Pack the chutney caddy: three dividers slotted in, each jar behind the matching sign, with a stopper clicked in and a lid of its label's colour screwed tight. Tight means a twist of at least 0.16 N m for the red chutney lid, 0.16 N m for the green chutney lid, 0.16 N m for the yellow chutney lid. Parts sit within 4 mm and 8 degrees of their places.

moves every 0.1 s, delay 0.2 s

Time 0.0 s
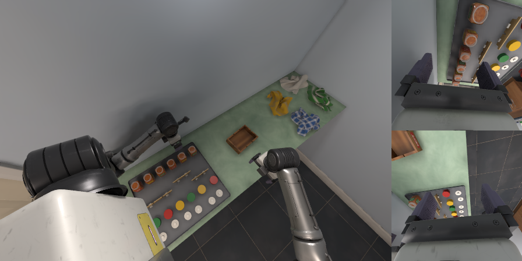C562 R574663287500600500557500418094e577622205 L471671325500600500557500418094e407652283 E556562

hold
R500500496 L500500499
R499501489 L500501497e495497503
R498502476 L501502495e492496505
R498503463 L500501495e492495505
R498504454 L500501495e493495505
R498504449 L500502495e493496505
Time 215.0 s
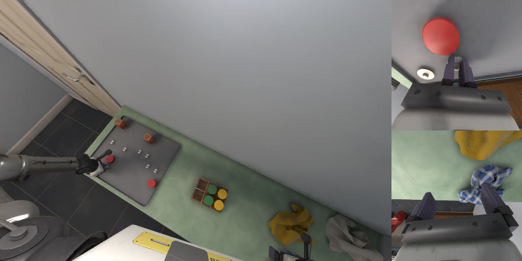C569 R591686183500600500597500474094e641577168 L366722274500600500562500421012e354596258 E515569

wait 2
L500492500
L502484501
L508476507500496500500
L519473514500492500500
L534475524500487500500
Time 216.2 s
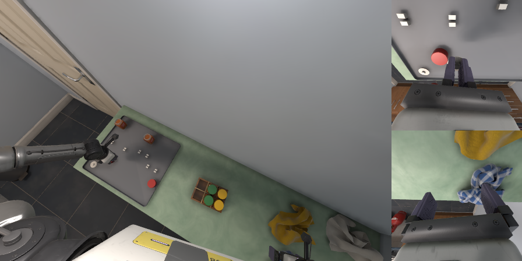C569 R591686183500600500597500474094e641577168 L388705290499600500582501443012e353590259 E515569

L552481537500480500500
L551481537500480499500e521513527
L547482534500481499500
L542485531500484500500
L531494522500488500500
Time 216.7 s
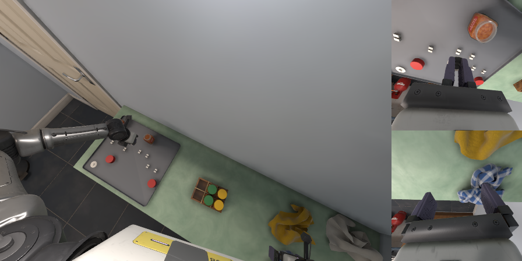C569 R591686183500600500597500474094e641577168 L416695310500600500598500478012e361598271 E515569

L521503514501492500500
L509510507501496500500
L503513502
L500509500
L500505500
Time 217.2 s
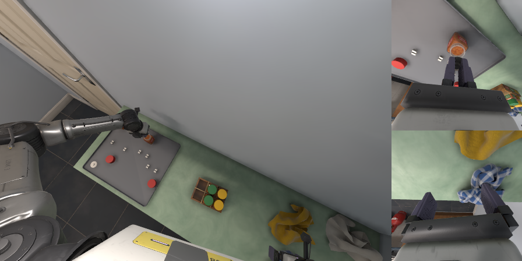C569 R591686183500600500597500474094e641577168 L428695319500600500600500495012e371604280 E515569

hold
hold
hold
L500507499
L501514499
L501517499
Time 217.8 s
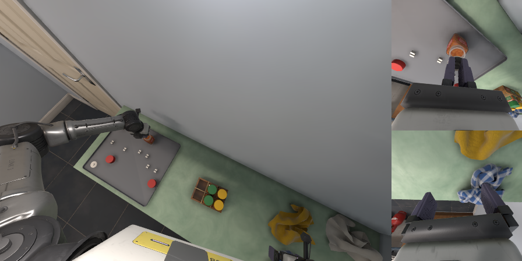C569 R591686183500600500597500474094e641577168 L428697319500600500600500495012e372606280 E515569

L500516500
L500514501
L500511500
L500509500
L500511499
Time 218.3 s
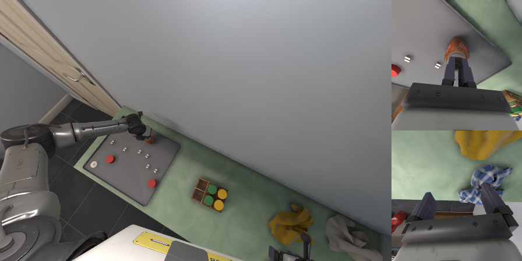C569 R591686183500600500597500474094e641577168 L428705319500600500600500495012e375610280 E515569

L500512499
hold
hold
L500505499
L500500499500500500510
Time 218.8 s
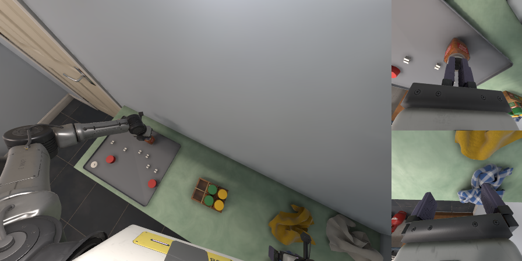C569 R587684183500600500597500476094e637575168 L422703315500600500600500497012e370609276 E515569

L500499499500500500508e500497503
hold
hold
hold
hold
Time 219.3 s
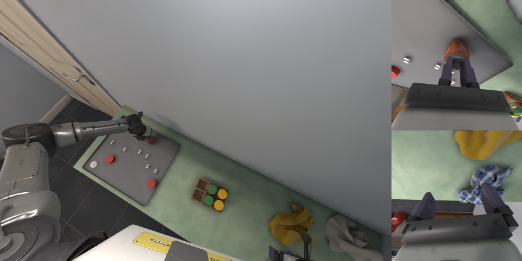C569 R591686183500600500597500474094e641577168 L428705319500600500600500495020e375610281 E515569

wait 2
L500493500
L498486499500499500500
L489485495500496500500
L479489489500492500500
L465494481500486500500
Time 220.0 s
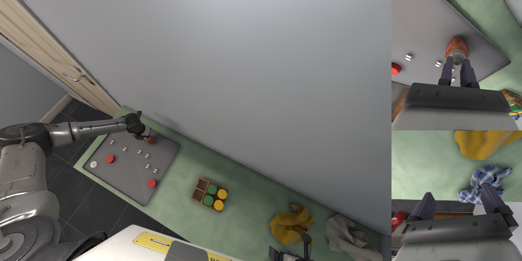C569 R591686183500600500597500474094e641577168 L428701318500600500600500496020e373608281 E515569

L454499475500481500500
L446503471499479500500
L443505469499478500540
L442507469500477500500
L443508469500477500500
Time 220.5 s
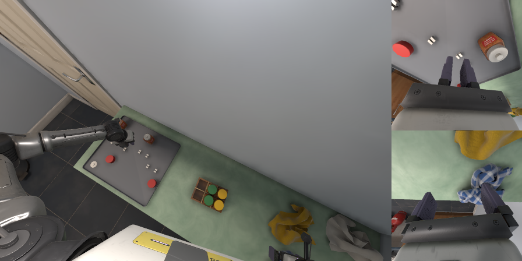C569 R591686183500600500597500474094e641577168 L405700306500600500596500527020e361599269 E515569

L446508470500478500500
L451508473500480500500
L463511480500486500500
L476514487500491500500
L488515494500495500500
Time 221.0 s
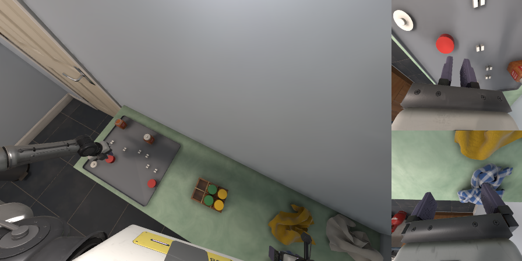C569 R590686183500600500597500474094e641577168 L375705290500600500577500564020e351588256 E515569

L496514498
L500509499
L501505500
hold
hold
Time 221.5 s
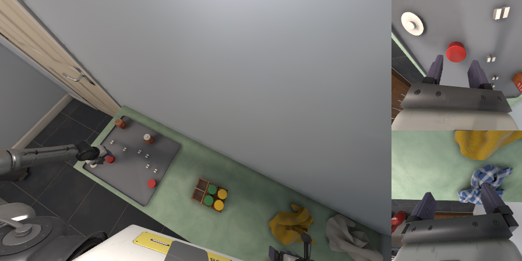C569 R591686183500600500597500474094e641577168 L372711288500600500574500567058e352591256 E515569

hold
L500506500
L499513500
L500519500
L499521500e508515508
L500518500
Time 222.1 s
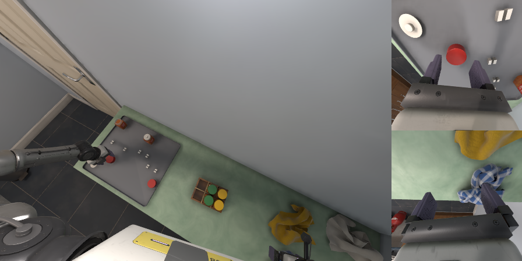C569 R591686183500600500597500474094e641577168 L371714288500600500574500567060e353594257 E515569

L500513501
L500508499
hold
hold
L500499501500500501460
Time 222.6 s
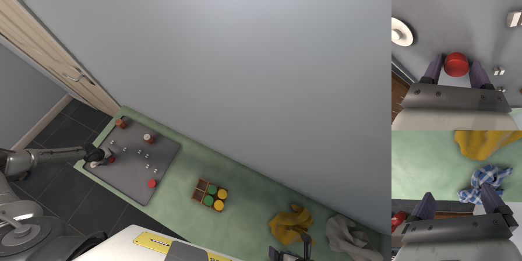C569 R591686183500600500597500474094e641577168 L371722288500600500574500567060e356600260 E515569

L500500500500500501460
L500500500500500500460
hold
hold
L500500500500500500460
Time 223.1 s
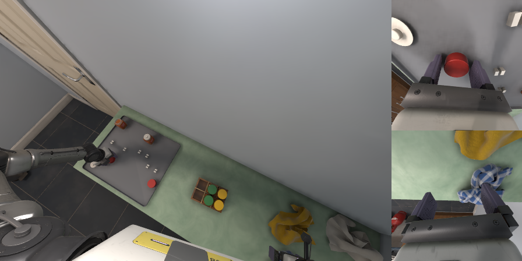C569 R591686183500600500597500474094e641577168 L371722288500600500574500567060e356601260 E515569

L500500500500500500490
L500500500500500500490
L500500500500500500490
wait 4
L500493500
L502486501
L508478506500496500500
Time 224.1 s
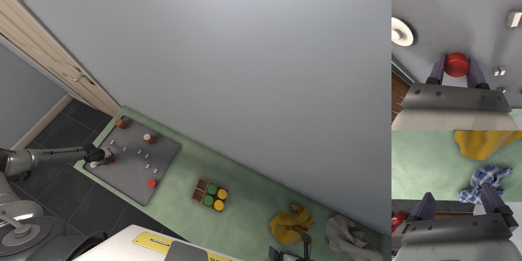C569 R591686183500600500597500474094e641577168 L371721288500600500574500567046e356600259 E515569

L518474510500492500500
L532474517500488500500
L543476523500484500500
L550476527500481499500
L551476527500480499500
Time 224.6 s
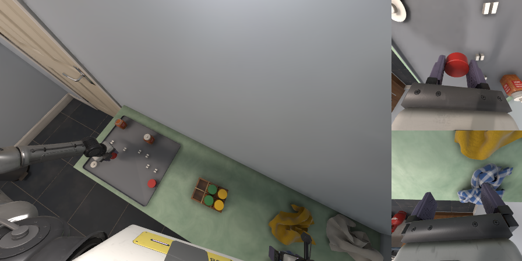C569 R591686183500600500597500474094e641577168 L382709294500600500564500577046e354594259 E515569

L550476527500480500500
L550476527500480500500
L550476528500480500500e517511522
L549476527500481500500
L543479523500484500500
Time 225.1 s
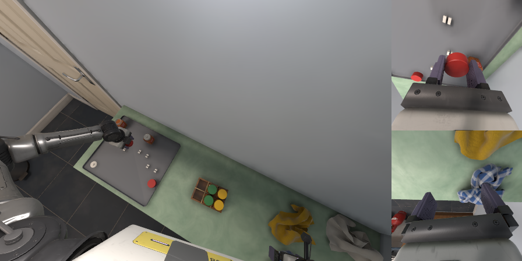C569 R591686183500600500597500474094e641577168 L409696308500600500531500595046e359598266 E515569

L535485518500487500500
L523496512500490500500
L513507508500494500500
L506512503
L502511501
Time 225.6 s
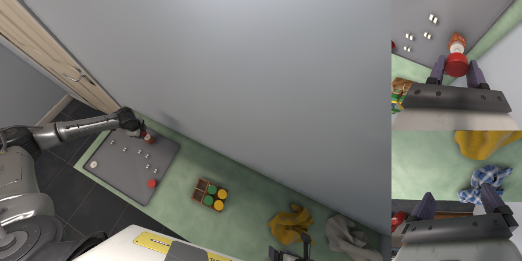C569 R591686183500600500597500474094e641577168 L428689318500600500506500600046e368605276 E515569

L499507500
L499503500
hold
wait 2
L500506499
L500512499
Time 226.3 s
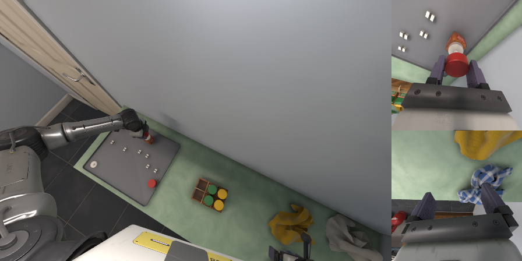C569 R591686183500600500597500474094e641577168 L428693319500600500505500600046e370608277 E515569

L499518498
L499521498
L499519499
L500515500
L500510501
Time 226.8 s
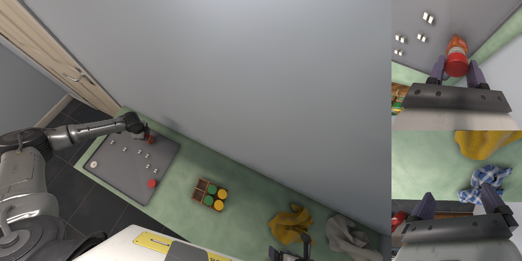C569 R591686183500600500597500474094e641577168 L428700318500600500505500600046e372611277 E515569

L500507500e503501503
hold
hold
hold
L500502500500506500500
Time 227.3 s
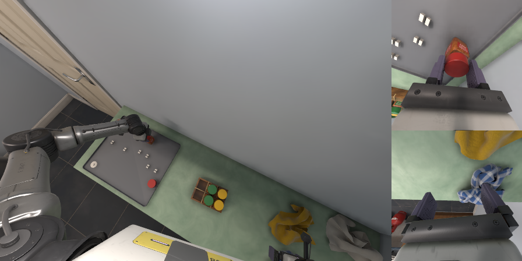C569 R591686183500600500597500474094e641577168 L428705318500600500505500600046e374613278 E515569

L500503500500516500500
L500504500501528500500
L500504500501538500500
L500504500500544500500
L500504500500545500500
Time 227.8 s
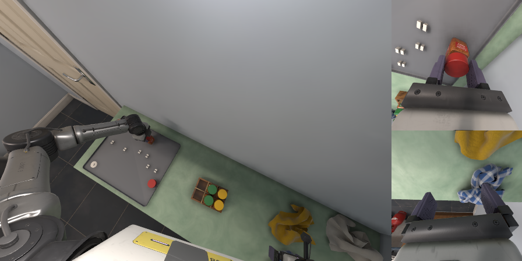C569 R591686183500600500597500474094e641577168 L428705318500600500528500596046e374613278 E515569

L500503499500545500500
L500503499500545500500
L500504499500545500500
L500504499500545500500
L500504499500546500500
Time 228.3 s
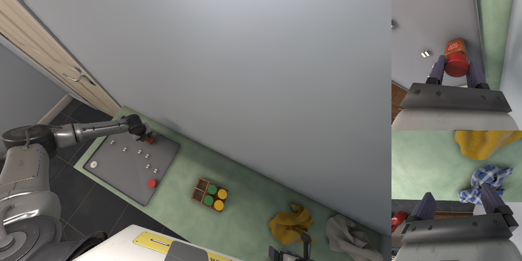C569 R591686183500600500597500474094e641577168 L428705318500600500589500545046e375611280 E515569

L500504499500546500500
L500504499500545500500
L500504499500545500500
L500504499500546500500
L500504499500546500500
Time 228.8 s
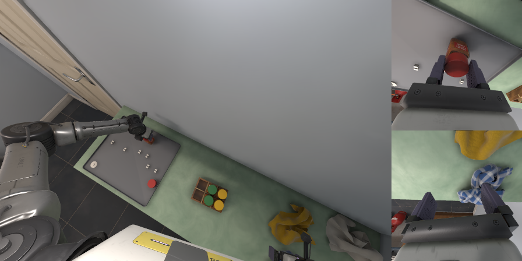C569 R591686183500600500597500474094e641577168 L428705318500600500590500456046e375608282 E515569

L500504499500545500500
L500504499500545500500
L499504499500545500500
L500504499500545500500
L500504499500546500500
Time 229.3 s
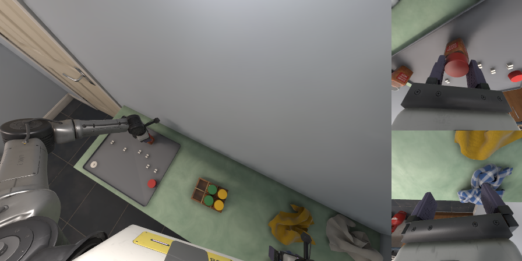C569 R591686183500600500597500474094e641577168 L428705318500600500535500406046e376607284 E515569

L499503499500546500500
L499504499500545500500
L500504499500545501500
L500504499500545501500
L499504499500546500500
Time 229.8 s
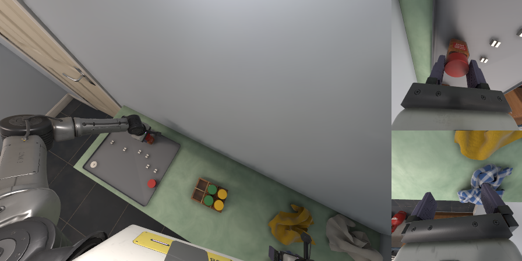C569 R591686183500600500597500474094e641577168 L428705318500600500454501411046e377604286 E515569

L499504499500546500500
L499504499500545501500
L500504499500545501500
L499504500500545500500
L499504499500545500500
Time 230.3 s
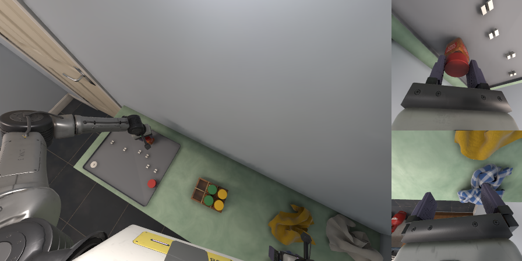C569 R591686183500600500597500474094e641577168 L428706318500600500401500483046e378602289 E515569

L500504499500540501500
L500504499500533501500
L500504499500521500500
hold
hold
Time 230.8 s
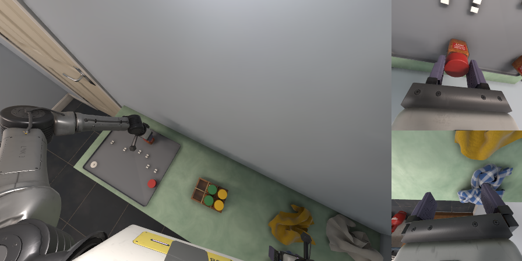C569 R591686183500600500597500474094e641577168 L428706319500600500412500548046e380600291 E515569

L500502499500501500510
L500501499500501500511
L500500500
hold
hold
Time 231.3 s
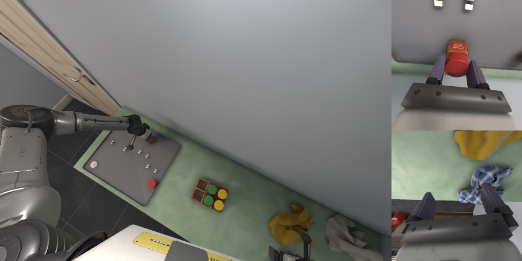C569 R591686183500600500597500474094e641577168 L428706319500600500416500555046e380600291 E515569

L500500500500498500500
L500500500500489500500
L500500500500477500500
L500500499500463500500
L500500499500453500500
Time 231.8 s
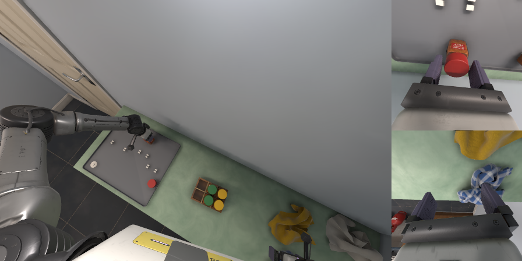C569 R591686183500600500597500474094e641577168 L428706319500600500411500545057e379600290 E515569

L500501500500448500500e498505496
L500500501500447501500
L500500500500447501500
L500500499500447500500
L499501499500447500500
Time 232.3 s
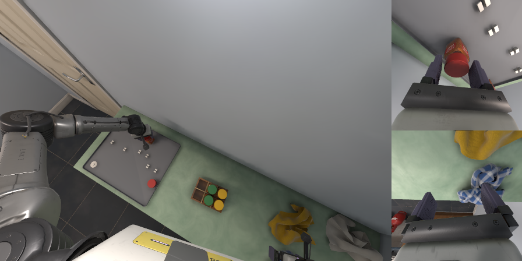C569 R591686183500600500597500474094e641577168 L428706319500600500406500466057e378603288 E515569

L500500501500447500500
L500500501500447500500e498504496
L500500500500447500500
L500500500500448500500
L500500499500448500500
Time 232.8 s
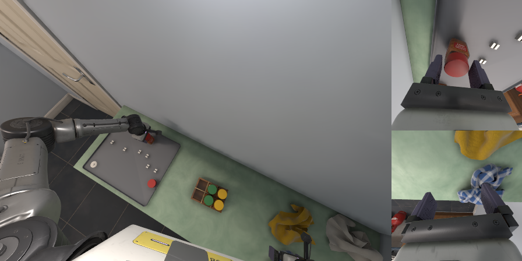C569 R591686183500600500597500474094e641577168 L428706319500600500477500403057e376606285 E515569

L500500500500447500500
L501500500500447500500
L500501500500447500500e499504496
L500501500500447500500
L500500500500447500500
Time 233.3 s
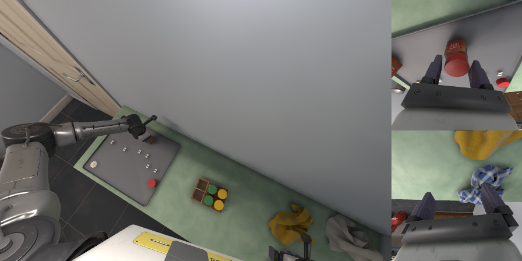C569 R591686183500600500597500474094e641577168 L428705319500600500569500428057e375610281 E515569

L501500500500447500500
L500500500500447500500
L500500500500449500500e499505495
L500500500500458500500
L500500500500470500500
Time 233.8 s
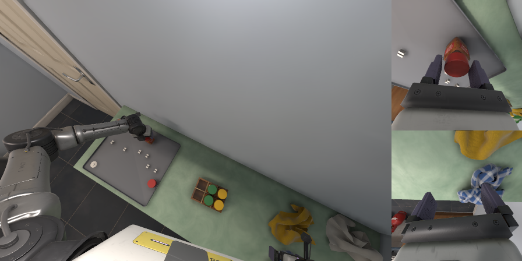C569 R591686183500600500597500474094e641577168 L428706319500600500598500519057e374613278 E515569

L500500500500484500500
hold
hold
L500500500500500500460
L500500500500500500460
